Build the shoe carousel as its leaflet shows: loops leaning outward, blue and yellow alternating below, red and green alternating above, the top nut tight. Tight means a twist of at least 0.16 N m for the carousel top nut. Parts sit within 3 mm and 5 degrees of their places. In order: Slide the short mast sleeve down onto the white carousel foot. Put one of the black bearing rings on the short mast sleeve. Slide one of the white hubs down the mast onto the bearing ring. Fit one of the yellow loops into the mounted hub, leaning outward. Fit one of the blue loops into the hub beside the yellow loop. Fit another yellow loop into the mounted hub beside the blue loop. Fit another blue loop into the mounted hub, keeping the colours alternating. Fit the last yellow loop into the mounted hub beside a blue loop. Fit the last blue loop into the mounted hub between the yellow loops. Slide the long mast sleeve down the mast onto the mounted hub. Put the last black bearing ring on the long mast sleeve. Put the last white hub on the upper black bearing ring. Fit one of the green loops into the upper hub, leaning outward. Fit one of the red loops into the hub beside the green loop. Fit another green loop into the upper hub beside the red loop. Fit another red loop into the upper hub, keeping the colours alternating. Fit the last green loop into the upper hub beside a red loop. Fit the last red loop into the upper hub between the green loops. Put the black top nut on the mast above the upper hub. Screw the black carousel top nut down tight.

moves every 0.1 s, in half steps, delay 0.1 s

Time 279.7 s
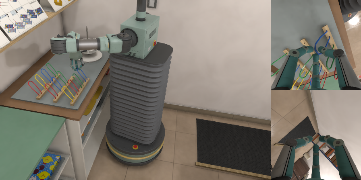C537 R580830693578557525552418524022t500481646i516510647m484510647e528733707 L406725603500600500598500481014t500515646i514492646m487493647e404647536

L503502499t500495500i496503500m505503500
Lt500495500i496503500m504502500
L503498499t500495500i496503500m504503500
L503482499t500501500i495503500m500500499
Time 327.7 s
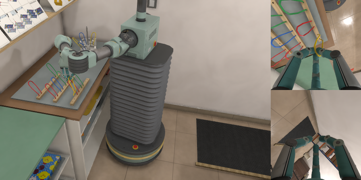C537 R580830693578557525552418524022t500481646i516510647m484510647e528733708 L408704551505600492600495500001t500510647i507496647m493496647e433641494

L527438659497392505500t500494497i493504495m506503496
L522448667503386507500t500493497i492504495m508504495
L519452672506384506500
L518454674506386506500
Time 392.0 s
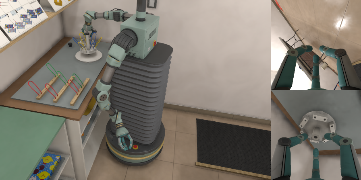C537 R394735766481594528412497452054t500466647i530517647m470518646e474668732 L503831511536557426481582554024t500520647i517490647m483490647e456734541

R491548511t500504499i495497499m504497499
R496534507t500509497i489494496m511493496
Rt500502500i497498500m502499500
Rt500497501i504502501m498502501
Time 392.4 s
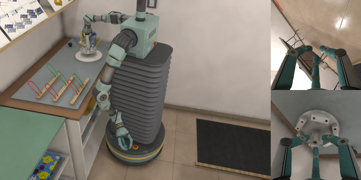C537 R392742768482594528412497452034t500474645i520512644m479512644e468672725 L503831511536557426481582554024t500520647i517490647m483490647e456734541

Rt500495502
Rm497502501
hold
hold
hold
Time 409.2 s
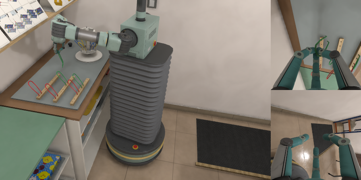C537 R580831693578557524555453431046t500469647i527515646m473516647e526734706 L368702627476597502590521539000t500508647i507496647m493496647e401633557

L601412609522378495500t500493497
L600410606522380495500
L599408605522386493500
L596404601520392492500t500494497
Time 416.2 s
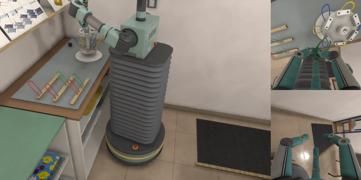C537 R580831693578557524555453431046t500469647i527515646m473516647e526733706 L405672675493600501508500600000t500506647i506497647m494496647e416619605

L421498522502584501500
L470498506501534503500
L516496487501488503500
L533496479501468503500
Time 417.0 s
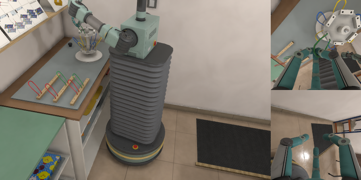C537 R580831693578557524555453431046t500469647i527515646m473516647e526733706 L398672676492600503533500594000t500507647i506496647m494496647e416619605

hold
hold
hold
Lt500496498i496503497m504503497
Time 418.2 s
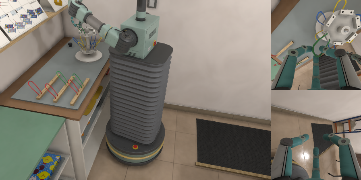C537 R580831693578557524555453431046t500469647i527515646m473516647e526733706 L398672676492600503532500595023t500520647i517490646m483491646e416619605

L502474494e504496505
L503452488500502500500
L504436464500508500500
L505436434498516499500
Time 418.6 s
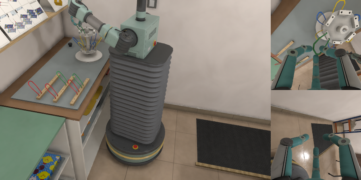C537 R580831693578557524555453431046t500469647i527515646m473516647e526734706 L398668676492600503533500594024t500520647i517490646m483490646e416618605

L504462400497528501500
L504492373496538499500
L502528355496546499500
L501550345494552498500
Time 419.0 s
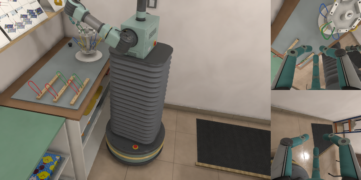C537 R580831693578557524555453431046t500469647i527515646m473516647e526734706 L398664659492600503549501587024t500520647i517490646m483490646e411613587

L501564341494556498500
L501570338494558498500
L502572336495558497500
L503574335495560497500
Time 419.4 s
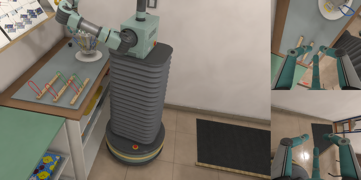C537 R580831693578557524555453431046t500469647i527515646m473516647e526734706 L398674635493600502573503569024t500520647i517490646m483490646e406618563

L502572336495560497500
L502572336496562499500
L501572338496562499500
L502572336496564499500
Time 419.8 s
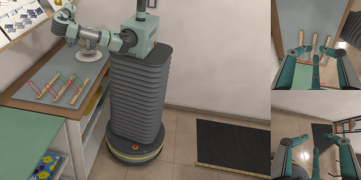C537 R580831693578557524555453431046t500469647i527515646m473516647e526734706 L397684613495600502589504545024t500520647i517490646m483490646e406623545

L503574339497564498500
L503576339495564497500
L505580343495562497500
L506582349496560495500
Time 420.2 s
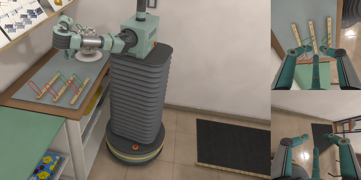C537 R580831692578557524555453431046t500469647i527515646m473516647e526734706 L397696588496600502599504513024t500520647i517490646m483490646e413631521

L507582366496552495500
L506578389496544495500
L506574425496530495500
L505566460
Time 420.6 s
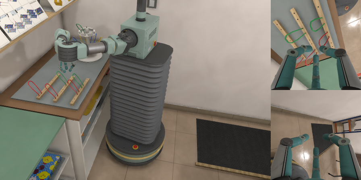C537 R580831692578557524555453431046t500469647i527515646m473516647e526734706 L398709567499600501599501486024t500520647i517490646m483490646e424639504

L504546483
hold
hold
hold
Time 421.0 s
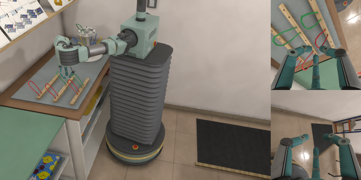C537 R580831692578557524555453431046t500469647i527515646m473516647e526733706 L398716564501600500598499481024t500520647i517490646m483490646e426643501

hold
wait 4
L501496506
hold
L501496506
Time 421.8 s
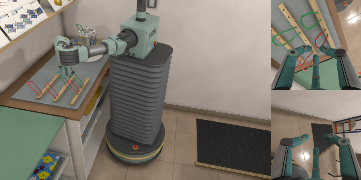C537 R580831692578557524555453431046t500469647i527515646m473516647e526733706 L398716564500600500598500481024t500520647i517490646m483490646e426644501

hold
hold
hold
L503516499
L504534498
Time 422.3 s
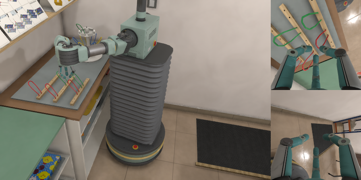C537 R580831692578557524555453431046t500469647i527515646m473516647e526733706 L398716565500600500598500481024t500520647i517490646m483490646e425643501

L504548498
L504548498
L503534499
L503520499
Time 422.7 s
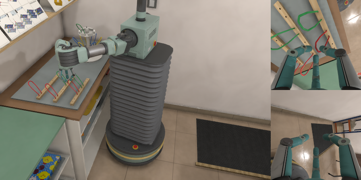C537 R580831692578557524555453431046t500469647i527515646m473516647e526734706 L398723564501600500598499481024t500520647i517490646m483490646e424646502

hold
hold
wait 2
Lt500495500i496502500m504502500
L502498501
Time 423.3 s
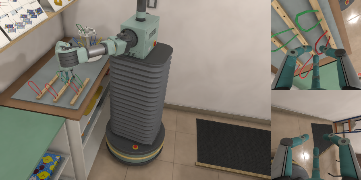C537 R580831692578557524555453431046t500469647i527515646m473516647e526733706 L398725564500600500598500481024t500520647i517490646m483490646e424647502

L502500501t500495500i496503500m504502500
Lt500495500i496503500m504502500
L503500499t500495500i496503500m504502500
L503500499t500495500i496502500m504503500
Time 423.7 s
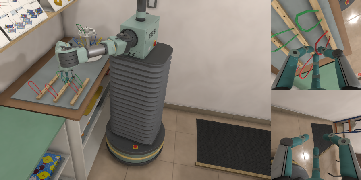C537 R580831692578557524555453431046t500469647i527515646m473516647e526733706 L398725564501600500598500481013t500514647i513493647m487492647e424647502

L503500499t500499500i495502500m504503500
L503498499i495503500m504503500
L506482499i495503500m505503500
L513462499i495503500m505503500
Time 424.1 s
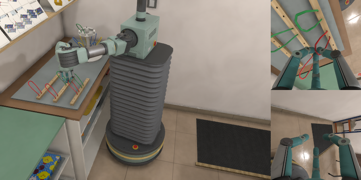C537 R580831692578557524555453431046t500469647i527515646m473516647e526733706 L398726564500600500598500481005t500511647i508495647m491495647e424647502

L535438497t500495498i496502497m504502497
L560422499497500501500t500492497i493504495m507504495
L572400514493498500500
L574384537487494498500t500494497i493504496m507503496
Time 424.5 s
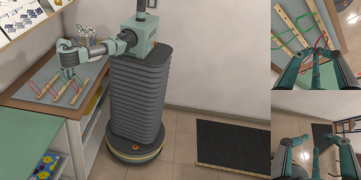C537 R580831692578557524555453431046t500469647i527515646m473516647e526734706 L403717564500600500598500481000t500509646i506497646m494497646e427644499

L560378573485478497500
L546382604487458498500e428416606
L532394631492436502500
L522406646495418504500
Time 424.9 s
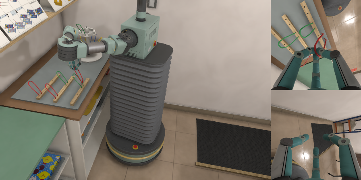C537 R580831692578557524555453431046t500469647i527515646m473516647e526733706 L411702572501600494599498490000t500508646i506497646m494497646e422636507

L516416654499408504500
L513420659503402507500
L512422661503400507500
L512422661505396508500
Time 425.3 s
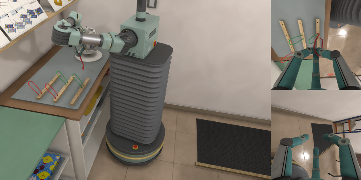C537 R580831693578557524555453431046t500469647i527515646m473516647e526734706 L414688594501600492594501534000t500508646i506497646m494497646e411626529

L512420661505394508500
L513420659505390508500
L513420659505386508500
L511420658506384506500
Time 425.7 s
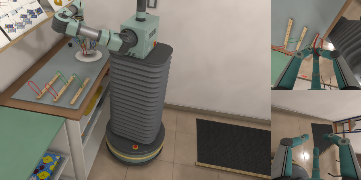C537 R580831693578557524555453431046t500469647i527515646m473516647e526734706 L415676619501600494562504578000t500508646i506497646m494497646e406619553

L511420658506382506500
L511420658506380506500
L513426659506384506500
L515430660506392506500
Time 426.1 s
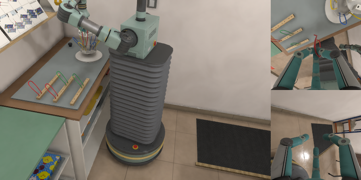C537 R580831693578557524555453431046t500469647i527515646m473516647e526734706 L417664644501600497505503600000t500508646i506497646m494497646e409613576

L518444662505408503500
L521456662504426501500
L521470650504446501500
L517484631504462501500
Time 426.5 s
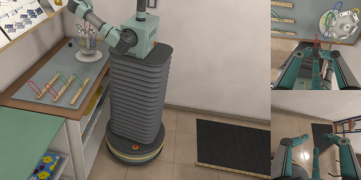C537 R580831693578557524555453431046t500469647i527515646m473516647e526734706 L419655669500600499454501589000t500508646i506497646m494497646e419608601

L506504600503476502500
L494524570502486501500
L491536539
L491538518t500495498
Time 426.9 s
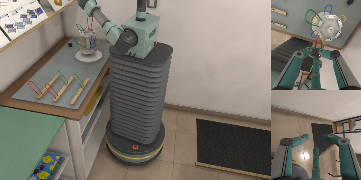C537 R580831693578557524555453431046t500469647i527515646m473516647e526734706 L421654688500600499439500579000t500508646i506497646m494497646e430610619

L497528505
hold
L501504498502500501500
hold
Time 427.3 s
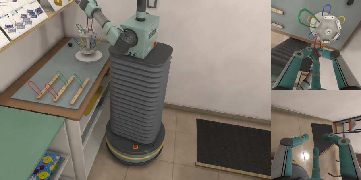C537 R580831693578557524555453431046t500469647i527515646m473516647e526734706 L419660690500600500438500579000t500508646i506497646m494497646e430614622

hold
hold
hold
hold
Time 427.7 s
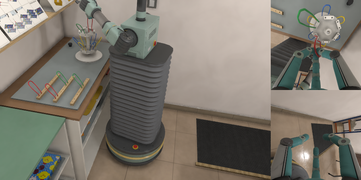C537 R580831693578557524555453431046t500469647i527515646m473516647e526734706 L419660691500600500438500579000t500508646i506497646m494497646e430614622

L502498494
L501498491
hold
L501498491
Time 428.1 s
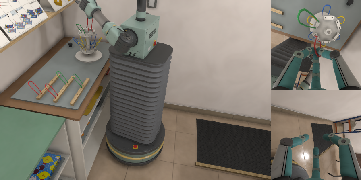C537 R580831693578557524555453431046t500469647i527515646m473516647e526734706 L419660690500600500438500579000t500508646i506497646m494497646e430614622

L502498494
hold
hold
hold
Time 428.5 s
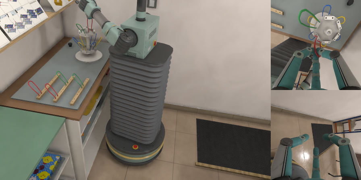C537 R580831693578557524555453431046t500469647i527515646m473516647e526734706 L419660690500600500438500579000t500508646i506497646m494497646e430614621

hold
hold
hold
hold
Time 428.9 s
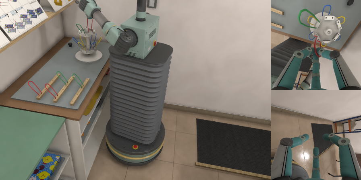C537 R580831693578557524555453431046t500469647i527515646m473516647e526734706 L419660690500600500438500579000t500508646i506497646m494497646e430614621

L501500498
L500504500500498500500
L498506503500496500500
L497508505500494500500
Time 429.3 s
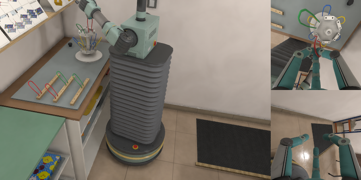C537 R580831693578557524555453431046t500469647i527515646m473516647e526734706 L419660690500600500438500579000t500508646i506497646m494497646e430614621

L497508505500494500500
L498508503500494500500
L500510500
L501510498
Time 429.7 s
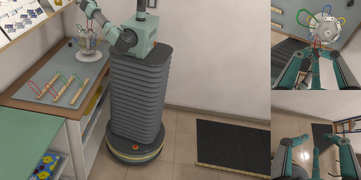C537 R580831693578557524555453431046t500469647i527515646m473516647e526734706 L418662691500600500436500577000t500508646i506497646m494497646e430615623

L502508497
hold
hold
hold
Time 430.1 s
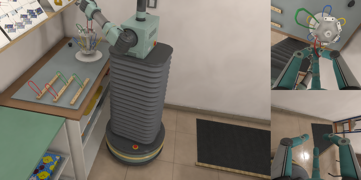C537 R580831693578557524555453431046t500469647i527515646m473516647e526734706 L418664692500600500435500576000t500508646i506497646m494497646e430616623

hold
L508502488
L513506480
L525508466
L531510456
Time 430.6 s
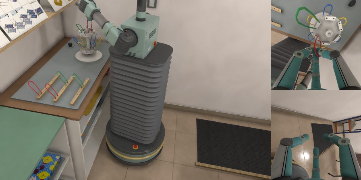C537 R580831693578557524555453431046t500469647i527515646m473516647e526734706 L419664690500600500435500576000t500508646i506497647m494497646e429616622

L536514449
L535518446
L530524455
L523526465e470524473
